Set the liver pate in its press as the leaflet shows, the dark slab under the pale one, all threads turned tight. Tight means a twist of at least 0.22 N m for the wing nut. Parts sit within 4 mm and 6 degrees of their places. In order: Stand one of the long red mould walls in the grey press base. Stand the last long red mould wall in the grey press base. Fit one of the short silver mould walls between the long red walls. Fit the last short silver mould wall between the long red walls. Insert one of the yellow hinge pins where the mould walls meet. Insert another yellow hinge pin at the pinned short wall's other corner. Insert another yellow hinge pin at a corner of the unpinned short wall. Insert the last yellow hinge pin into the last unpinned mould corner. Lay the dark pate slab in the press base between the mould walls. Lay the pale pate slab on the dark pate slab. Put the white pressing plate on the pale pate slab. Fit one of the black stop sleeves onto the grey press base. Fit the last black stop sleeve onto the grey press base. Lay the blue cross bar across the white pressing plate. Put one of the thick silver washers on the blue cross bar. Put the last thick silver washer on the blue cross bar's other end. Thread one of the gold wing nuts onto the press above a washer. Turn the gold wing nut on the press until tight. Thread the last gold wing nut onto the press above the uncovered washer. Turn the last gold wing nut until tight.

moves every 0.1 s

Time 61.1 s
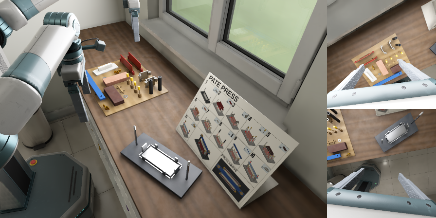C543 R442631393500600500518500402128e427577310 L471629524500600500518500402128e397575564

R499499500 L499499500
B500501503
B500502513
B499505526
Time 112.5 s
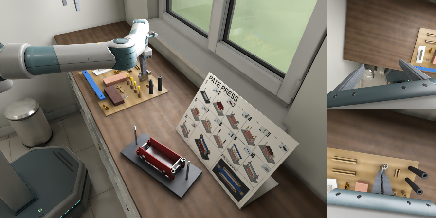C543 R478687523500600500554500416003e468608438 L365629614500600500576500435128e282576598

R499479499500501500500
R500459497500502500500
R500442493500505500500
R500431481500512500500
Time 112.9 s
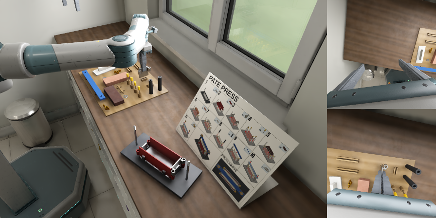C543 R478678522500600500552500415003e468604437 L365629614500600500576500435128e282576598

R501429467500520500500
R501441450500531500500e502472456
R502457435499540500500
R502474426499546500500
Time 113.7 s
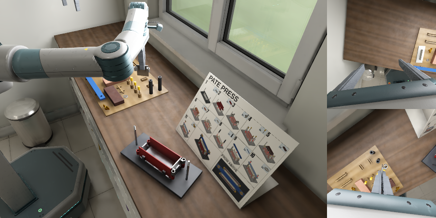C543 R481656486501600500475500403003e468595401 L365629614500600500576500435128e282576598

R502499420500551500500
R502499420499551500500
R502499420499551500500
R503499420499551500500
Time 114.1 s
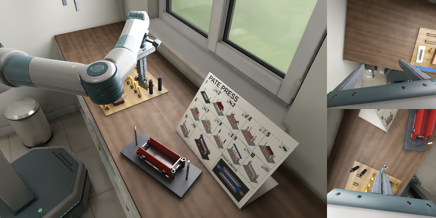C543 R483656461501600500429501430003e462599379 L365629614500600500576500435128e282576598

R503499420500551500500
R503499420500551500500
R502499420500551500500
R502499420499551500500
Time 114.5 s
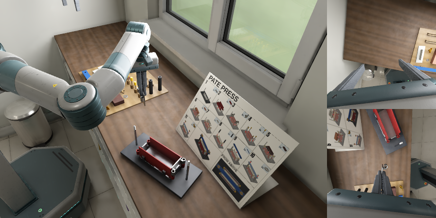C543 R485656437500600500403500477003e452603359 L365629614500600500576500435128e282576598

R502499421499551500500
R502499421499550500500e461516456 Le503501500
R502500423499549500500e462518461
R502506430499545500500
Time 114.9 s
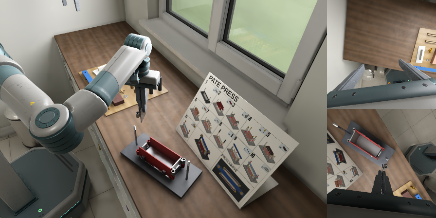C543 R486656416500600500403500524003e440607344 L365629614500600500576500435128e282576598

R501513440499539500500
R500523458499527500500
R500528475500516499500
R499526489
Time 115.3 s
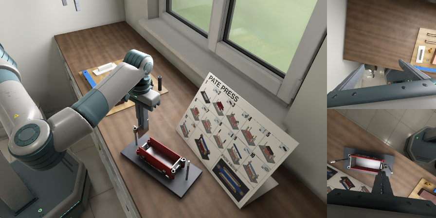C543 R488662397500600499421500561003e431611336 L365629614500600500576500435128e282576598

R499520496
R499511498
hold
hold
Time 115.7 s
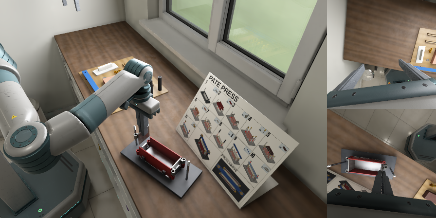C543 R488667396500600500422501563003e430611335 L365629614500600500576500435128e282576598

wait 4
R498498501
hold
hold
hold
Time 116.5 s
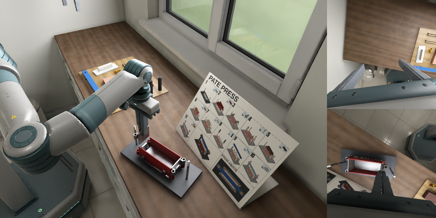C543 R488667396500600500422500563003e430611335 L365629614500600500576500435128e282576598

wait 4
R499499501
R499501501
R500503500
R501504500
R501505500
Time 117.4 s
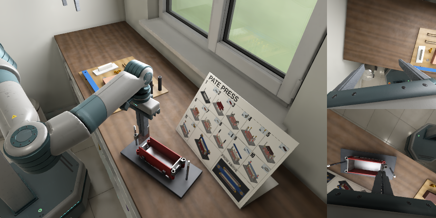C543 R488668396500600500422500563003e430611335 L365629614500600500576500435128e282576598

R500506500
R499506500
R499506499
R499506500
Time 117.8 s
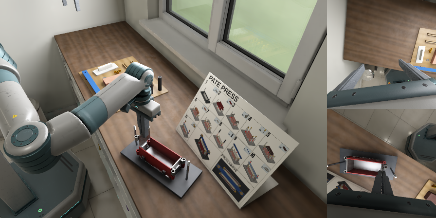C543 R488671396500600500422500563003e430611335 L365629614500600500576500435128e282576598

R499506500
R498506500
R498506500
R498506499e502502502
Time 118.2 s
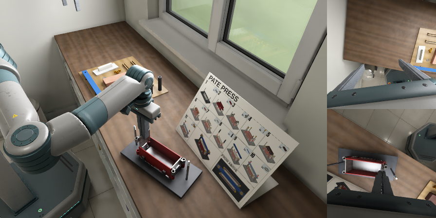C543 R488673396500600500422500563003e430611335 L365629614500600500576500435128e282576598

R499506500e502504502
R499506500
R499506500
R499506500
